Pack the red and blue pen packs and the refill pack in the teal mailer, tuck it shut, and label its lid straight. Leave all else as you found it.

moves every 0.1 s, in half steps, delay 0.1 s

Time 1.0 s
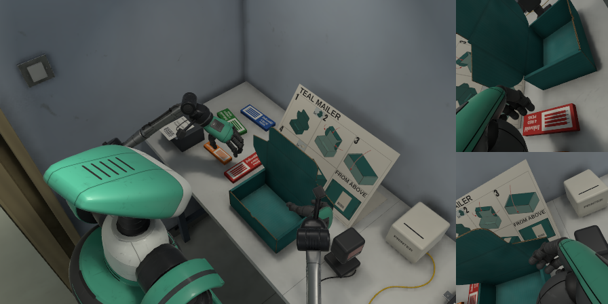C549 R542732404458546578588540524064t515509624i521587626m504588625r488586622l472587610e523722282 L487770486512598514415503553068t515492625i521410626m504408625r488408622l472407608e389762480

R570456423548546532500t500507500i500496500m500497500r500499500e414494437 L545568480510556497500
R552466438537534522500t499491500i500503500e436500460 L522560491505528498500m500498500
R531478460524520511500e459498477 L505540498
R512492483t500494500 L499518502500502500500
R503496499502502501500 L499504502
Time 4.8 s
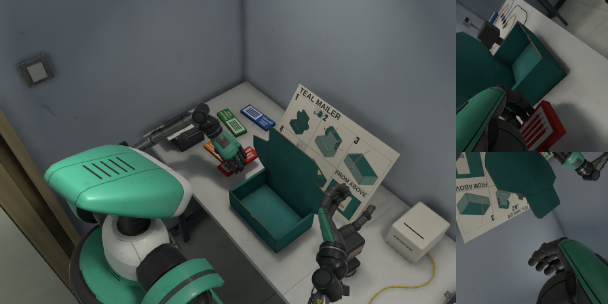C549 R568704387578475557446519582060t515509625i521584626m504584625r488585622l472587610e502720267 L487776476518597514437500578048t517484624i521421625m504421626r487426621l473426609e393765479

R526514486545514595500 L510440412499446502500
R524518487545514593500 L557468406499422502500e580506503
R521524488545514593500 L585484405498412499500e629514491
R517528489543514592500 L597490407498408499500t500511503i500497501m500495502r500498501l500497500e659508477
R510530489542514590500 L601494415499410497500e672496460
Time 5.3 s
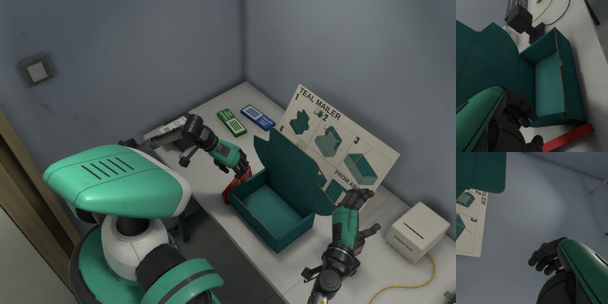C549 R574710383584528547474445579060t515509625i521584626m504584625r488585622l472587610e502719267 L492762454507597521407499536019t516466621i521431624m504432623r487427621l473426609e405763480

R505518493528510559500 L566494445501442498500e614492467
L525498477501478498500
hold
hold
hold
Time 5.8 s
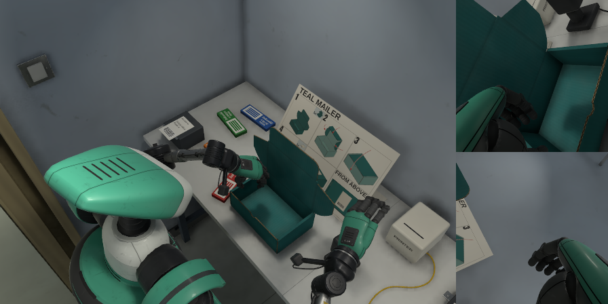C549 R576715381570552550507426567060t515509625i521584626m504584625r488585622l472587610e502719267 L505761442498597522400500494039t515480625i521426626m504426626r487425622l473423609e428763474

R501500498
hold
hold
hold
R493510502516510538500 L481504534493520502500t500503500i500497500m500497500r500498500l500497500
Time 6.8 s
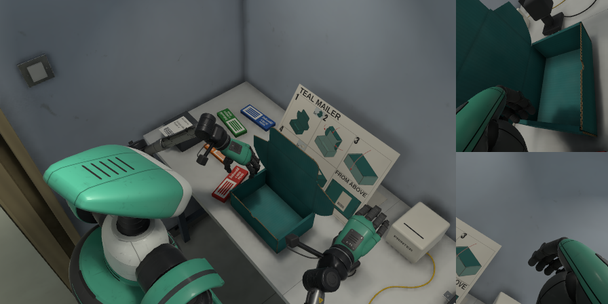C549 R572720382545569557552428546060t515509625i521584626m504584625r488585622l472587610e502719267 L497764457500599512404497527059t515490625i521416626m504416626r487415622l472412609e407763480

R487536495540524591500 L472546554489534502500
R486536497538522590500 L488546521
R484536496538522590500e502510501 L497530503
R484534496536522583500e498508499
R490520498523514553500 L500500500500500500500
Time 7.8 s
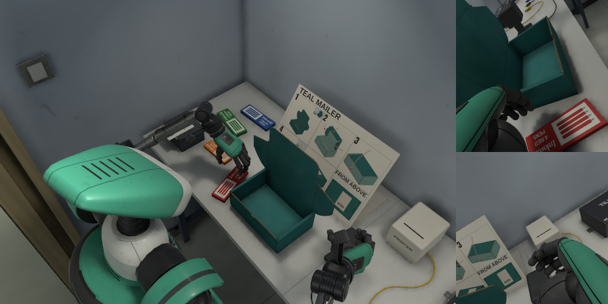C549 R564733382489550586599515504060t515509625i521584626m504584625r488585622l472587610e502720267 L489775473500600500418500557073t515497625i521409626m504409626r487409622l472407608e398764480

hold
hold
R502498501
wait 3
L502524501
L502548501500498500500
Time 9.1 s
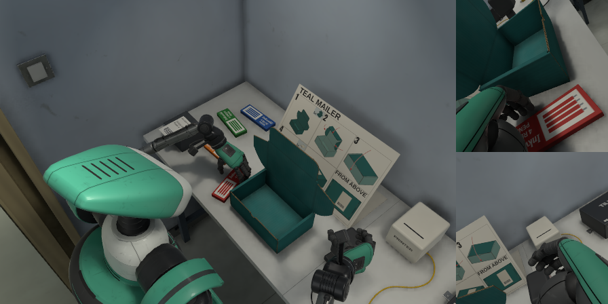C549 R565732382489550586599515504060t515509625i521584626m504584625r488585622l472587610e503720267 L490790473500600500418500557073t515497625i521409626m504409626r487409622l472407608e394768476

hold
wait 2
Lt500496500i500505500m500505500r500505500l500505501
Lt500490500i500510500m500511500r500510500l500511501
Lt500489500i500511500m500512500r500511500l500512501
L500498500t500490500i500511500m500512500r500511500l500507500
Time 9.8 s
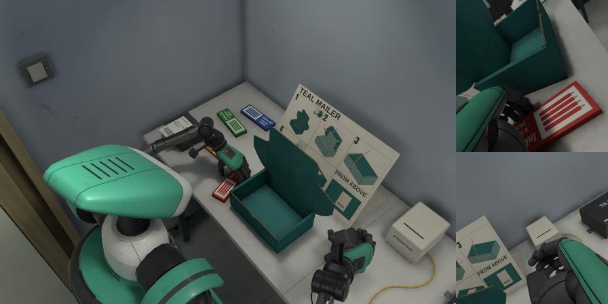C549 R565732382489550586599515504060t515509625i521584626m504584625r488585622l472587610e503720267 L490792473500600500418500557065t515494625i521414626m504414626r487413622l472413609e393769476

Lt500491500i500505500m500506500r500505500l500505500
Lt500502500i501500500m500501500r500506500l500505500
Lt500493499i500503499m500501499
Lt500484498i500508499m500503499r500503499
Lt501477496i500510498m500505498r500503499
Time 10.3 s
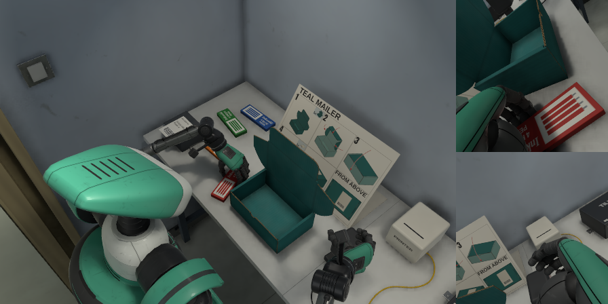C549 R565732382489550586599515504060t515509625i521584626m504584625r488585622l472587610e503720267 L490792473500600500418500557052t516488625i521421625m504422626r487424622l472424609e393769476

Li500510499
Lt500478496i500513498m500509498l500503500
hold
hold
Lm501508499
hold
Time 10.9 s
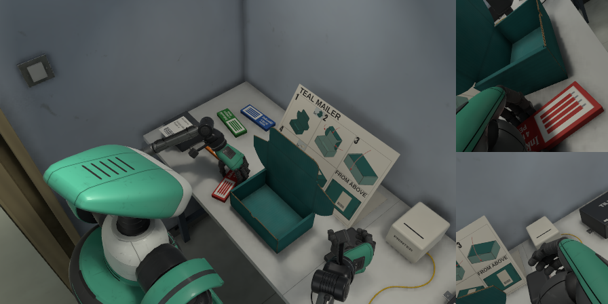C549 R565732382489550586599515504060t515509625i521584626m504584625r488585622l472587610e503720267 L490792473500600500418500557048t516486624i521422625m504423625r487424622l472427609e393769476

hold
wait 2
L498478499
L498442499
L501402498500498500500
L504376495500496500500
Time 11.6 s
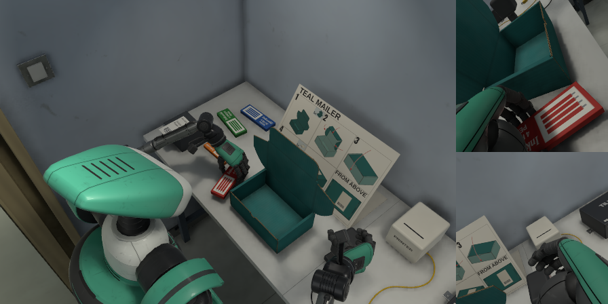C549 R565733382489550586599515504060t515509625i521584626m504584625r488585622l472587610e503720267 L490787473500600500418500557048t516486624i521422625m504423626r487424622l472427609e394767477

L520382475500476500500e551476518
L545420446499444502500
L566458422499418502500
L576482413500404500500
L577492409499400497500t499478496r501503500e609508469
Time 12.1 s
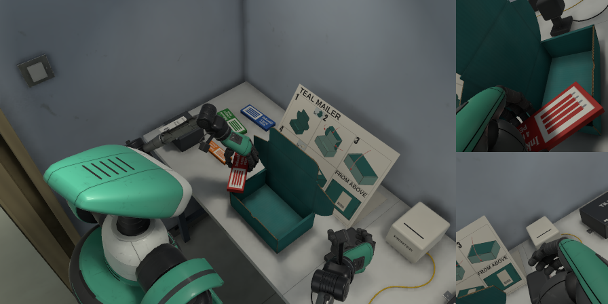C549 R565732382489550586599515504060t515509625i521584626m504584625r488585622l472587610e503720267 L498763463499600500403499524048t516486624i521422625m504423626r487424622l472427609e408763480

L580496408499400497500e633504450
L573520416501412498500
L558562434503430499500
L538598460500454500500
L518616485500480500500
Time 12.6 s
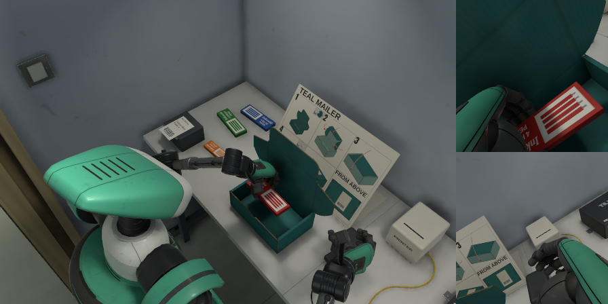C549 R565733382489550586599515504060t515509625i521584626m504584625r488585622l472587610e503720267 L517770440500600500418500443048t515486624i521423625m504423626r488423622l472427609e435765468

R497498501 L504606499
L499582502e466524500
L499550502
L500522500
hold
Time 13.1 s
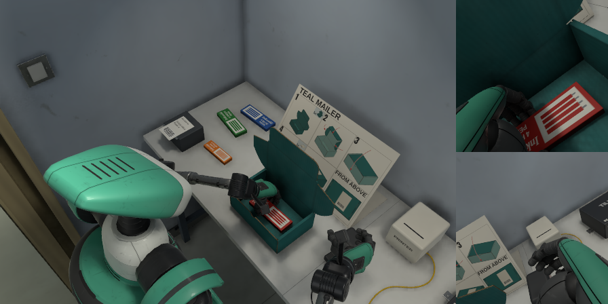C549 R564733382489550586599515504060t515509625i521584626m504584625r488585622l472587610e502720267 L519791440500600500421500439048t515486624i521423625m504423626r488423622l472427609e429772465

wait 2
Lt500489498i500506499m500504499r500502500
L500500500t499500500i500501500m500501500r500501500
Lt500501500i500499500m500499500r500499500l500499500
Lt500501500i500498500m500498500r500498500l500498500
L498500499t500501500i500497500m500497500r500497500l500497500
Lt500501500i500497500m500497500r500496500l500496500
Lt500507500i500492500m500491500r500490500l500487500
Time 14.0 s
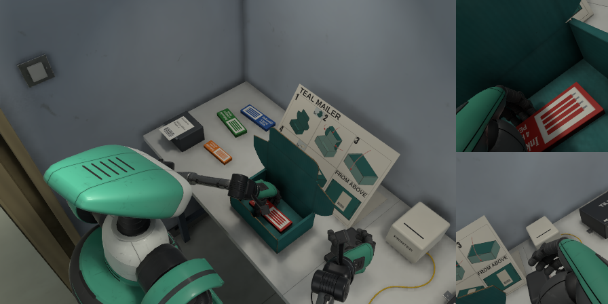C549 R565733382489550586599515504060t515509625i521584626m504584625r488585622l472587610e502720267 L519791440500600500421500439053t515489624i521420625m504421626r488422622l472425609e429773465

Lt500509500i500489500m500488500r500488500l500483499
Ll500486498
hold
Lt500501500m500499500
hold
hold
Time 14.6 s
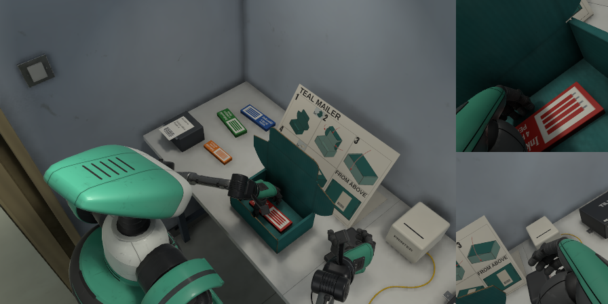C549 R565733382489550586599515504060t515509625i521584626m504584625r488585622l472587610e502720267 L519791440500600500421500439075t515498624i522409625m504408626r488409622l472407608e429773465

hold
L498480499
L496446499
L494408498
L490382498
L472380513e530456517
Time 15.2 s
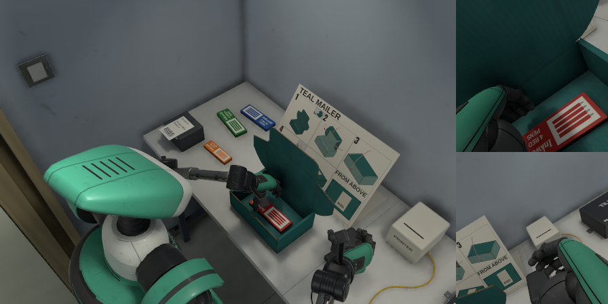C549 R565733382489550586599515504060t515509625i521584626m504584625r488585622l472587610e502720267 L518781440500600500421500439074t515498624i521409625m504408626r488409622l472406608e433770465

L447402540e491446550
L423430566500498500500e441434581
L408456584e398426595
L406472596500498500500e366420588
L411484604499496502500e354434562
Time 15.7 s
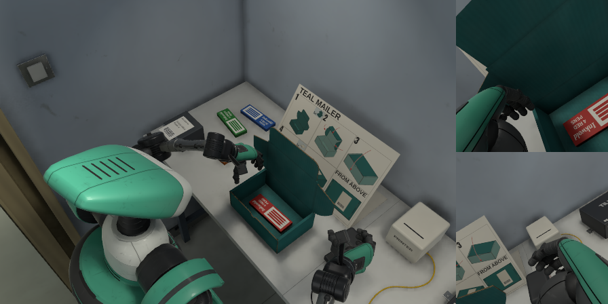C549 R565733382489550586599515504060t515509625i521584626m504584625r488585622l472587610e502720267 L504759452501600500421501439074t515498624i521408625m504408626r488408622l472406608e425755480

L425494613e359456532
L443506622e374472512
L465520628500498500500
L483530630
L498538631500498500500
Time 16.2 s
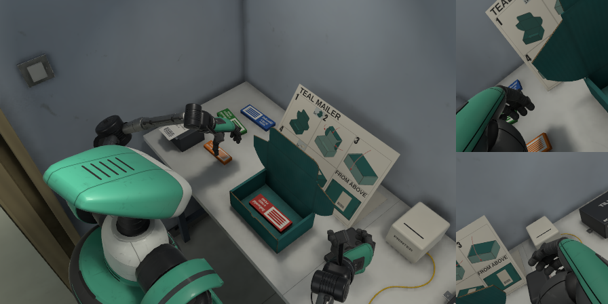C549 R564732382489550586599515504060t515509625i521584626m504584625r488585622l472587610e502720267 L486760485500600500423500437074t515498624i521408625m504408626r488408622l472406608e392744489

L508542631502496501500
L513544630
L513546628
L520546626501498498500
L533546620
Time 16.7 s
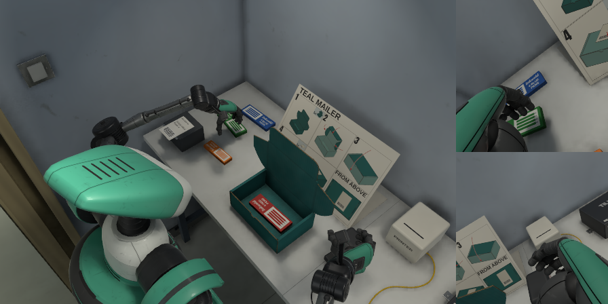C549 R565732382489550586599515504060t515509625i521584626m504584625r488585622l472587610e502720267 L489771519500600499424499436074t515498624i521408625m504408626r488408622l472406608e389745488

L557544608
L583544594
L596538577
L590532562
L577526551503498499500
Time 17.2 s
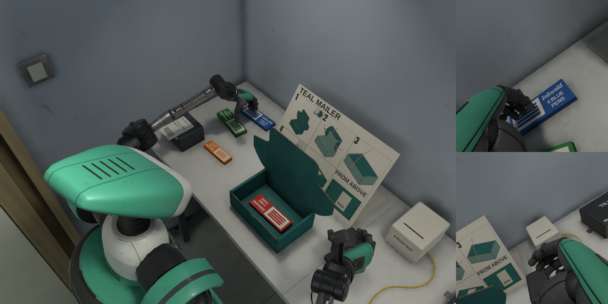C549 R565733382489550586599515504060t515509625i521584626m504584625r488585622l472587610e502720267 L507781545500600499424499435074t515498624i521408625m504408626r488408622l472406608e413747487

L560520539
L544514526
L524506511
hold
hold
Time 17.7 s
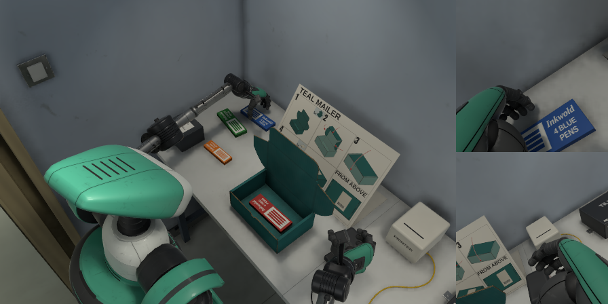C549 R565733382489550586599515504060t515509625i521584626m504584625r488585622l472587610e502720267 L518785553500600499424500435074t515498624i521408625m504408626r488408622l472406608e437738481

hold
hold
hold
L503500499
L503500499
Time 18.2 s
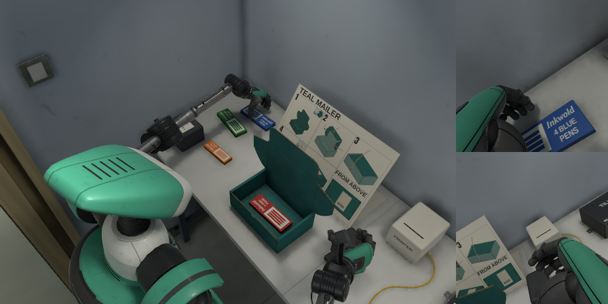C549 R565733382489550586599515504060t515509625i521584626m504584625r488585622l472587610e502720267 L518785553500600500424500435074t515498624i521408625m504408626r488408622l472406608e437738481

hold
hold
L498514495
L494528494
L493534495
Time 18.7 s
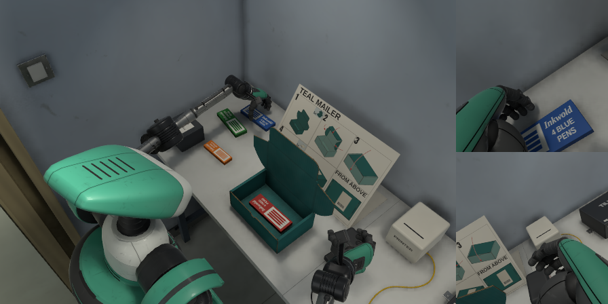C549 R565733382489550586599515504060t515509625i521584626m504584625r488585622l472587610e502720267 L518787552500600500424500435074t515498624i521408625m504408626r488408622l472406608e437739480

L499526497
L501516498
hold
hold
hold
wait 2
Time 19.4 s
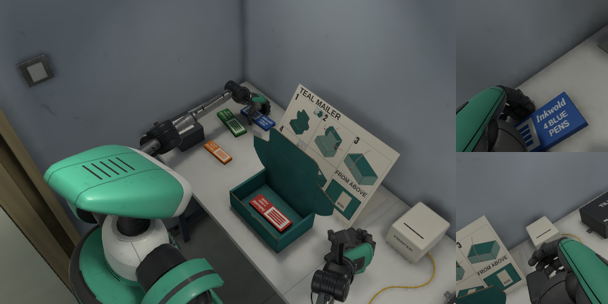C549 R565733382489550586599515504060t515509625i521584626m504584625r488585622l472587610e502720267 L517792552500600500424500435074t515498624i521408625m504408626r488408622l472406608e436742480

L497500501
hold
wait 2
L500498500t500495500i500506500m500505499r500504499l500510502
Lt500489500i500512500m500511499r500510499l500515502
Lt500488500i500512500m500512500r500511500l500514501
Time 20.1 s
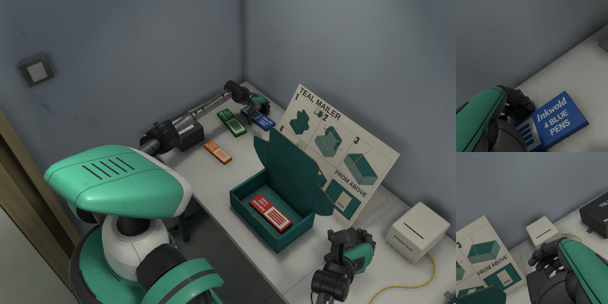C549 R565733382489550586599515504060t515509625i521584626m504584625r488585622l472587610e502720267 L517792552500600500424500435069t515496625i521412625m504411625r488411622l472412609e435742480

Lt500489500i500511500m500512500r500512500l500504500
Lt500492500i500505500m500505500r500505500l500503500
Lt500499500i499501500m500500499r500505500
Lt500489499i499504500m500501500r500501500
Lt501481497i499508499m500504499r500502500
Lt501478496i500510498m500505499
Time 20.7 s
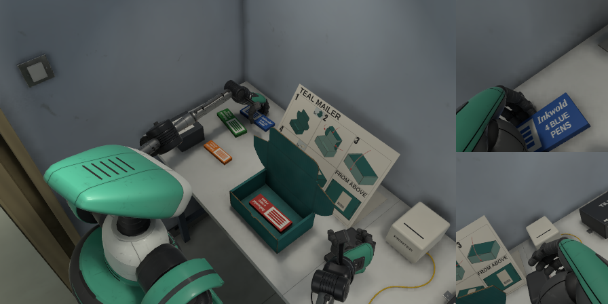C549 R565733382489550586599515504060t515509625i521584626m504584625r488585622l472587610e502720267 L517792552500600500424500435051t515487625i521422626m504421625r487422622l472423610e436742480

Lt501477496i500513498m500508499l500501500
Lt500478496i500514498m500509499r500503499l500504500
hold
Lm500508498
hold
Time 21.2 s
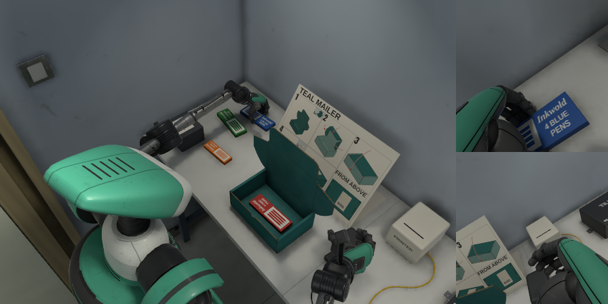C549 R565733382489550586599515504060t515509625i521584626m504584625r488585622l472587610e502720267 L517792552500600500424500435048t516485624i521422625m504422626r487422621l472426610e436742480

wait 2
L498482499
L495452496
L486430484
L472428465
L458436445499502502500t499478496e416518527
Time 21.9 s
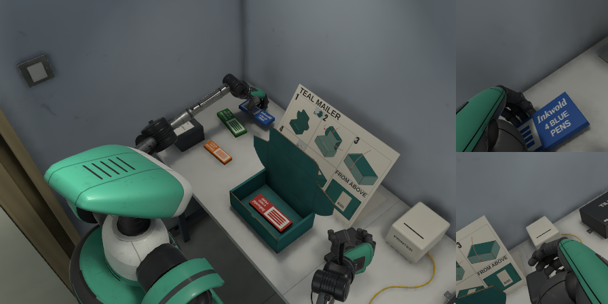C549 R565733382489550586599515504060t515509625i521584626m504584625r488585622l472587610e502720267 L516784551501600500424501435048t516485625i521422625m504422625r487422621l472427610e431742483

L446448425499506502500e400520524
L437460409e396518518
L439468410497506501500
L446472421497506501500
L458480438497506501500
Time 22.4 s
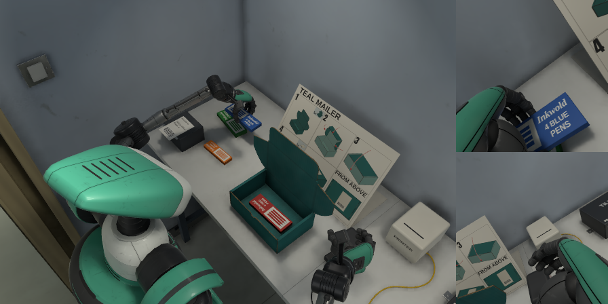C549 R564732382489550586599515504060t515509625i521584626m504584625r488585622l472587610e502720267 L501770529500600501422501438048t515485625i521423625m504422625r487422621l472427610e406747488

L471486458
L487494478
L496498492
hold
hold
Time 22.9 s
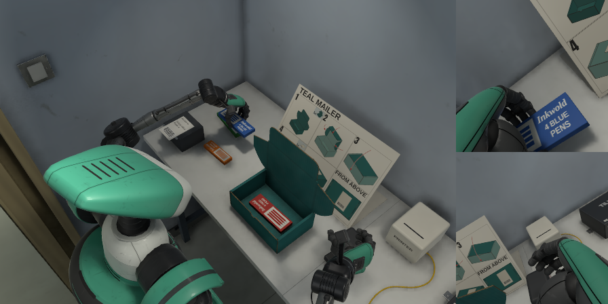C549 R565733382489550586599515504060t515509625i521584626m504584625r488585622l472587610e502720267 L496768522500600500421500439048t515485625i521423625m504422625r487422621l472427610e398747488

B499500500
B491499499
Lt498478495 B476497498
B461495497
B452494497
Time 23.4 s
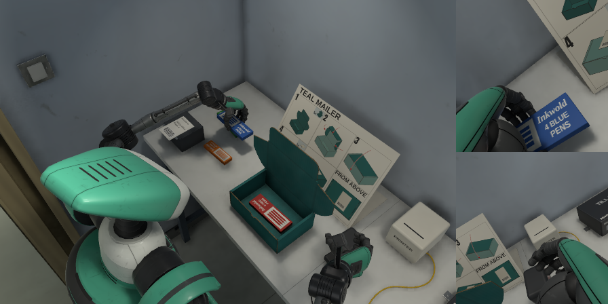C549 R561733378489550586599516504060t515509625i521584626m504584625r488585622l472587610e499720263 L493770518499600499420499439048t514486624i521423625m504422625r487422621l472427610e395747485

B450494497
Lt501477496i500512498r501502500 B457495497
B471496498
hold
hold
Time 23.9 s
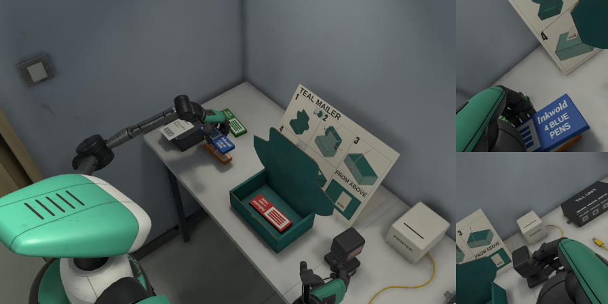C549 R545732360490550586599514503060t515509625i521584626m504584625r488585622l472587610e482720247 L478767501500600500420501440048t513486624i521423625m504422625r488421621l472427610e381747470

hold
hold
Lt502477496
hold
hold
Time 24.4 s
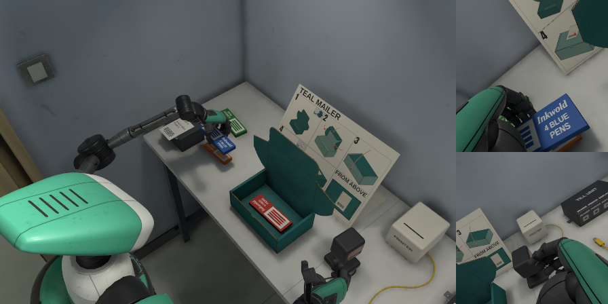C549 R545732361490550586599515503060t515509625i521584626m504584625r488585622l472587610e482720246 L479768501500600500420500440048t514486624i521423625m504422625r488421621l472427610e380747469

hold
hold
hold
R501498503 L501496492
R513502528 L511494464t503477496r499502500
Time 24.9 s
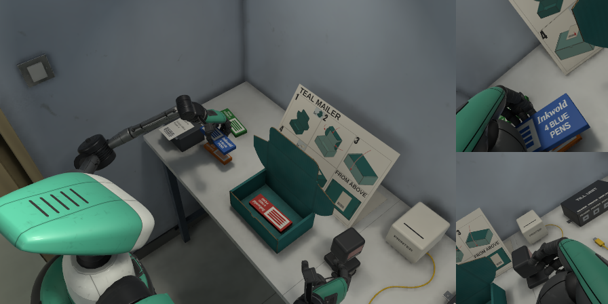C549 R546733361490550586599515503060t515509625i521584626m504584625r488585622l472587610e482720247 L479768502500600500420500440048t514486624i521423625m504422625r488422621l472427610e380747469

R528506559 L526490428500498500500
R543512588500498500500 L542486396
R554514604 L552484379500498500500
R557512612 L561486373
R556510611 L568488376
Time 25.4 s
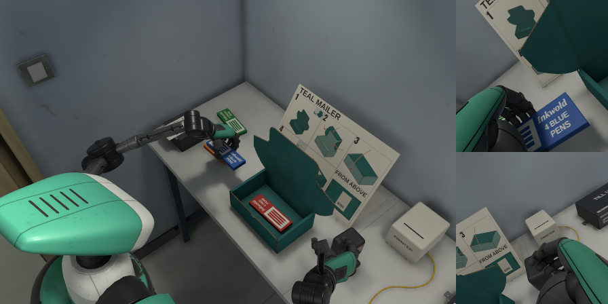C549 R555735381488550586599515505060t515509625i521584626m504584625r488585622l472587610e499722259 L488765478500600500421500439048t516486624i521423625m504423625r487422622l472427610e387749468

R549508605501500498500 L577488381e600502476
R543508592e552508587 L584490386e605496468
R533506569 L589492390e609492458
R524502547 L588498391498500499500e604490448
R513502522 L583520400e588498445
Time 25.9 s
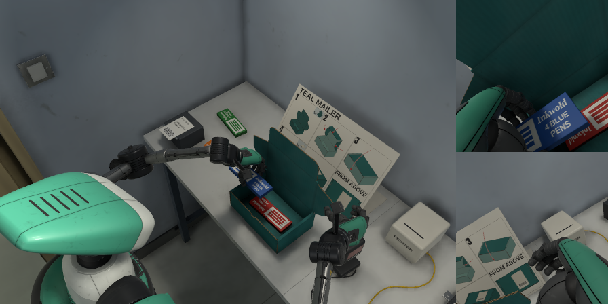C549 R566737404488550586599515505060t515509625i521584626m504584625r488585622l472587610e516726282 L509763448500600500421500439048t516486624i521423625m504423625r487422622l472427610e413750461

L572550418t500477496r501502500e566510447
R498500499500500500500 L547586453500500500500e527530465
R497498501 L522604487e496540482
L506592506
L501566509
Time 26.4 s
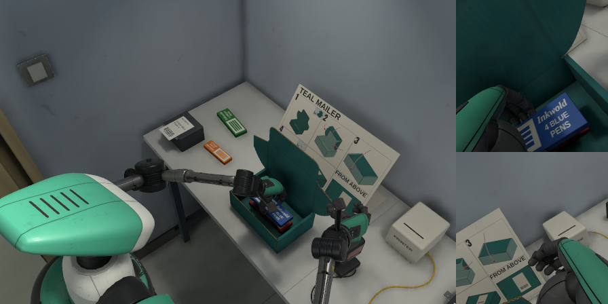C549 R568737406488550586599515505060t515509625i521584626m504584625r488585622l472587610e517726285 L522781433499600500421499439048t515486624i521423625m504423625r488422622l472427610e426754450

L499534504
L500512500
L500500500
hold
hold
hold
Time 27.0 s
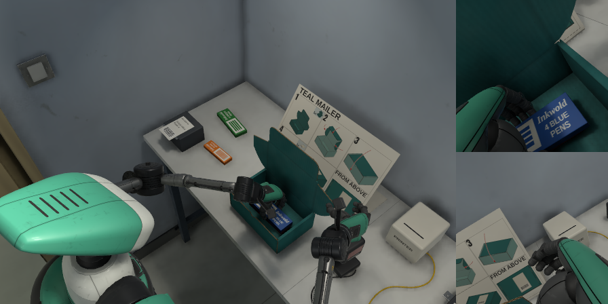C549 R568737406488550586599515505060t515509625i521584626m504584625r488585622l472587610e517726285 L523787434500600500421500439048t515486624i521423625m504423625r488422622l472427610e424757449

Lt500488499i500506499m500504499r500501500
Lt501500500i500501500m500501500r500501500
Lt500501500i500499500m500499500r500499500l500499500
Lt500501500i500498500m500498500r500498500l500498500
Lt500501500i500498500m500497500r500497500l500497500
Lt500502500i500497500m500497500r500496500l500496500
Lt500504500i500495500m500495500r500495500l500490500
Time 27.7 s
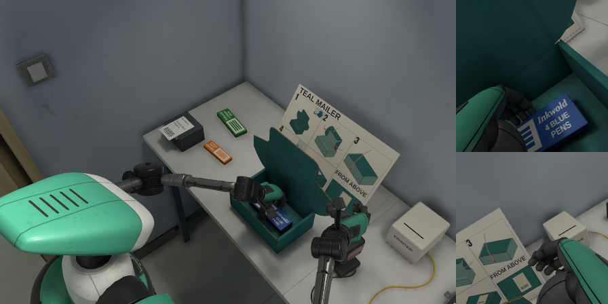C549 R568737406488550586599515505060t515509625i521584626m504584625r488585622l472587610e517726285 L523787434500600500421500439054t515489624i521420625m504420625r488420622l472425610e424757449

Lt500502500l500489500
hold
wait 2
Lt500499500
L498480499
L494444498
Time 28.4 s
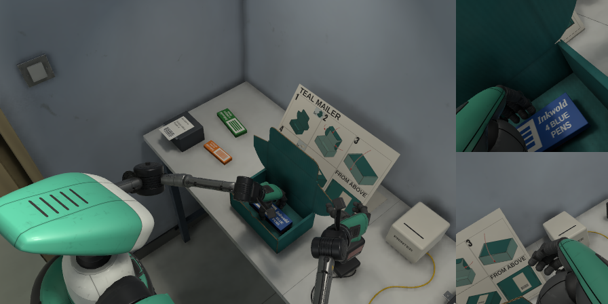C549 R568737406488550586599515505060t515509625i521584626m504584625r488585622l472587610e517726285 L523787434500600500421500439061t515491624i521416625m504416625r487416622l472413610e424757449

L489408502
L480384508e510454519
L461400533e487460531
L436446571500498500500e447484547
L420490599500496500500
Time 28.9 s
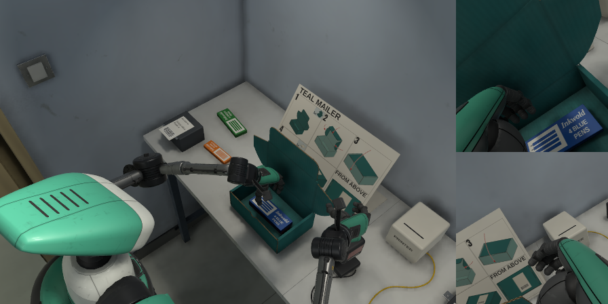C549 R568737406488550586599515505060t515509625i521584626m504584625r488585622l472587610e517726285 L518765437500600500421500439060t515491624i521416625m504416625r488415622l472413610e425749453

L416512610
L419516613500496500500
L423520613
L427522614e405496527
L430524617501496503500e412490521
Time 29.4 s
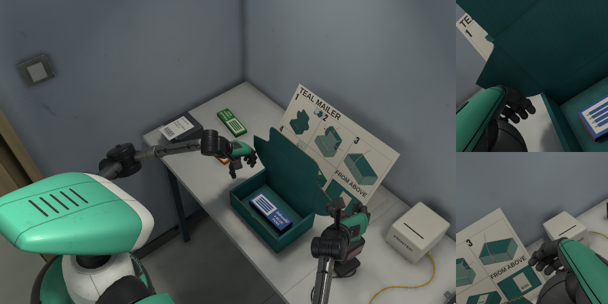C549 R568737406488550586599515505060t515509625i521584626m504584625r488585622l472587610e517726285 L500766462501600500423501436060t515491624i521416625m504416625r488415622l472413610e400752465

L433526621e422488515
L440528621500496500500e431488509
L447534613
L454544598
L466552571500498500500
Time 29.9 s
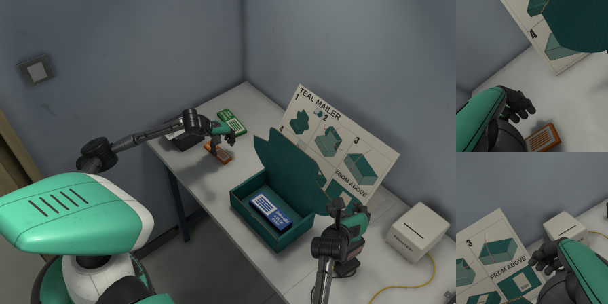C549 R568737406488550586599515505060t515509625i521584626m504584625r488585622l472587610e517726285 L481774496500600500425500434060t515491624i521416625m504416625r488415622l472413610e381749469

L483552536
L494538511
L497520501
hold
hold
